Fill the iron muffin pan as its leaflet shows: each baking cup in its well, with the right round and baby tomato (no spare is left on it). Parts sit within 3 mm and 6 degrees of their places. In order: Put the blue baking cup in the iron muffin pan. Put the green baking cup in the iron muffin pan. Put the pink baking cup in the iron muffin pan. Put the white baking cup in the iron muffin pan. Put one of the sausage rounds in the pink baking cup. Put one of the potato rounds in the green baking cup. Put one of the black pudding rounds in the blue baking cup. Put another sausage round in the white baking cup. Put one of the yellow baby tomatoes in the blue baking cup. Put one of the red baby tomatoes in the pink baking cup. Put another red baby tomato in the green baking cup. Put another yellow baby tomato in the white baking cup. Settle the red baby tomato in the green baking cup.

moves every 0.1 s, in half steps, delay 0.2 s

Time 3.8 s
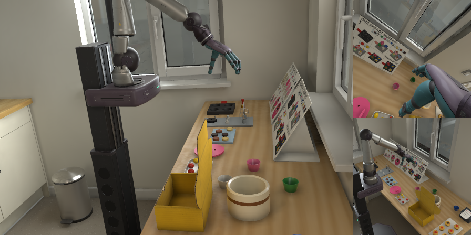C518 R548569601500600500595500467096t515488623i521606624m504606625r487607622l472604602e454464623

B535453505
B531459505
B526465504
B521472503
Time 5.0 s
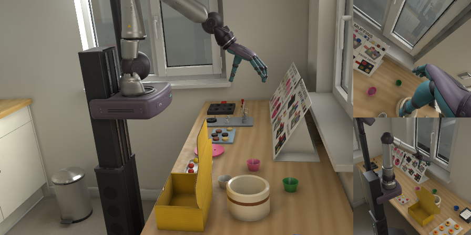C518 R561569566500600500595500470096t515488623i521606624m504606625r487607622l472604602e466464589

Ri495500500m502445459r502440468l506444494
Rm503463455r503451451l507440464
Ri498500500m502487469r502478455l504465454
Rr501496477l501493469
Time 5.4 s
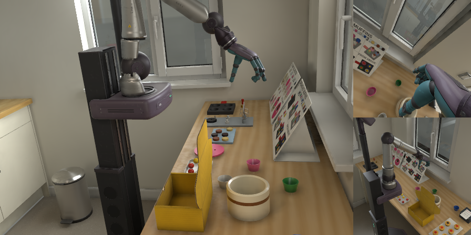C518 R561569565500600500595500470075t515488623i517605624m505549595r488550601l476558604e466464589

Rl500503489
Rt500502501i500498501r500500497l501501495
R500496497505496507500t500512501i500489501
R502492497513492516500i500488501
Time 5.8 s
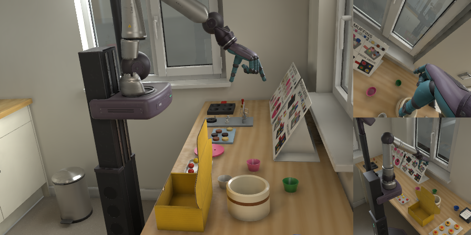C518 R561569565500600500595500470072t515488623i515605624m506544575r490540568l478540562e466464589

R507494495523486523500t500513501i500488500
R512500494529484528500i500495500
R516508492532480530500t500500499
R519514489534480532500t500505500i500489500m500500498r500501499l500500499
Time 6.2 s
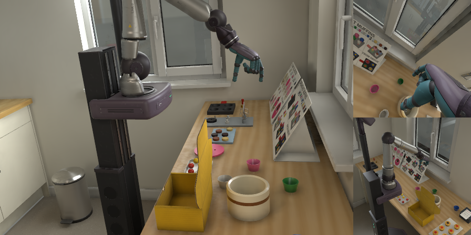C518 R562568565491599506596510474050t515503625i515591625m506544575r490540566l479539560e471465588

R523524477534480532500t500500499i500499500m500499500r500501500
R526536464532482530500t500509500i500491500m500500499r500501499l500500499
R532550444525486523500t500500499i500505500m500500501r500500501l500500501
R536562426513494513500t500499500
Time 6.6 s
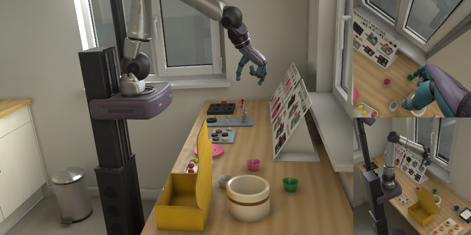C518 R564571564473594521594530487044t515505624i515585625m506543574r490540565l479539559e486468584

R536566413502502501500
R529568406490510490500
R524566399482516484500l500500499
R520564398478520480500
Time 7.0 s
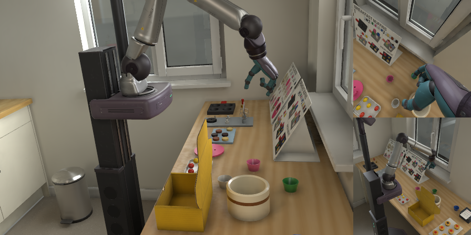C518 R570580553465590527592538493046t515505624i515588625m506544574r490540566l478539560e501475576

R515562394478522480500
R509562395476526479500
R505562391477528481500
R500562390477530481500
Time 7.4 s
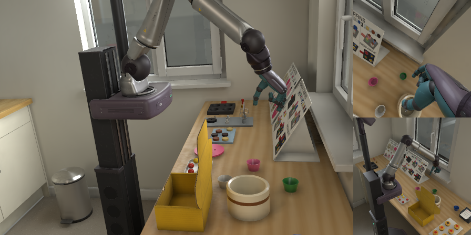C518 R574590537477595520594527480046t515505624i515589625m506544575r490540566l478539559e505479570

R497562391480530484500
R497560391481532485500e520536439
R497560391483532486500e520542437
R497560391484532488500
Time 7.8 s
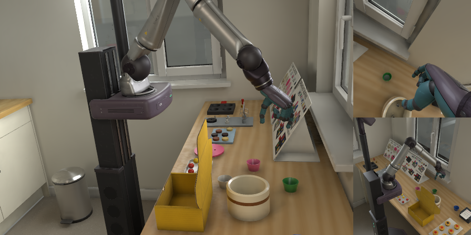C518 R575600520488599512592515463046t515505624i515589625m506544575r490540566l478539559e508484561

R495562391486532492500
R495564391488532493500
R493564393489532494500
R493566393492532494500
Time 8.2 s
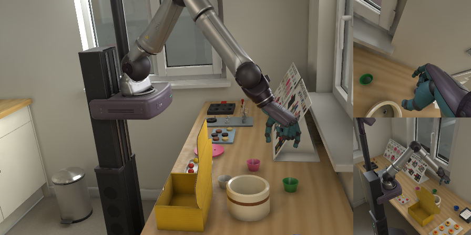C518 R575610502495600505585507447046t515505624i515589625m506544575r490540566l478539559e511492551

R492566394494532495500
R494568395494532495500
R494572398495532496500
R493574400497532498500
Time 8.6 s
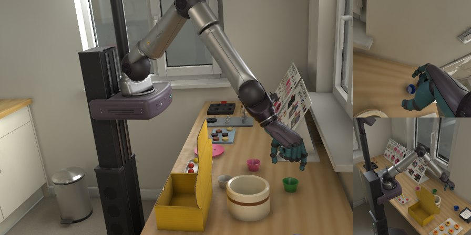C518 R575621485499600502574502433046t515505624i515589625m506544575r490540566l478539559e516502542

R493578403497530498500
R494582408496528499500
R494586421497524500500
R495588435497520500500
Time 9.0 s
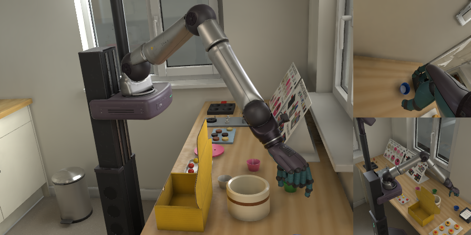C518 R574634467500600501561501421046t515505624i515589625m506544575r490540566l478539559e523518539

R498582455498514499500
R497570472
R496548486
R497526495
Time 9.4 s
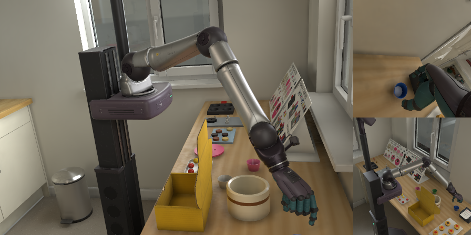C518 R574646459500600500554500416046t515505624i515589625m506544575r490540566l478539559e528534537

hold
R499504502
hold
hold
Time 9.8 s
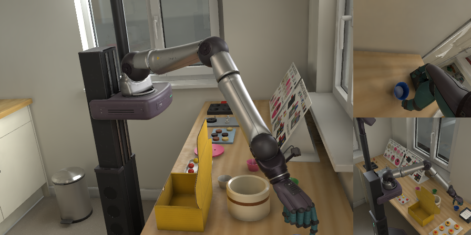C518 R573651458500600500553500415046t515505624i515589625m506544575r490540566l478539559e528537536

hold
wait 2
R496496502
hold
R496496502500502500500
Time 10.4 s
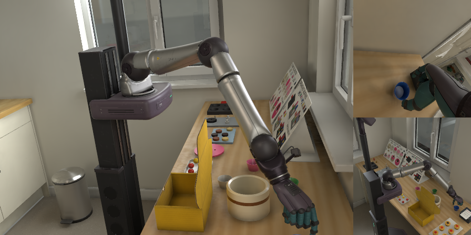C518 R573651458500600500553500415046t515505624i515589625m506544575r490540566l478539559e528537536

hold
R498498503
R498498503500500500500
hold
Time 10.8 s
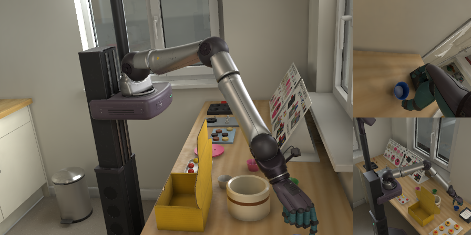C518 R573651458500600500552500415046t515505624i515589625m506544575r490540566l478539559e528537536

R499502502
R499518504
R501538506
R501554506
R499562504
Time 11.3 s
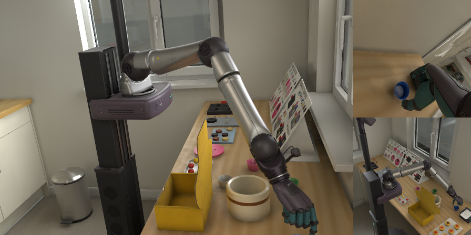C518 R573652458500600500552500415046t515505624i515589625m506544575r490540566l478539559e529539536

R499556502
R498544503
R499526502
hold
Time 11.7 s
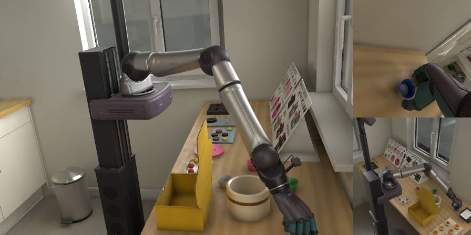C518 R574661458500600500552500415046t515505624i515589625m506544575r490540566l478539559e528546535

hold
hold
hold
Rt500508500i500492500
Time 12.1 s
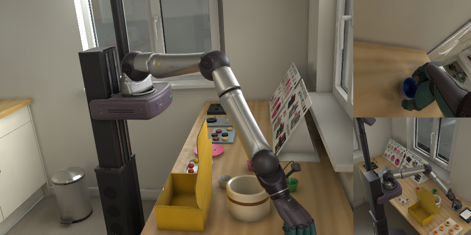C518 R574664458500600500552500415046t515505624i515589625m506544575r490540566l478539559e528548534

Rt500512500i500488500
Rt500501500i500498500
Rt500504500i500496500m500500499r500500499l501500499
R496492502t500506499i500494499m500500497r500500497l501500497
R498472503e504478508
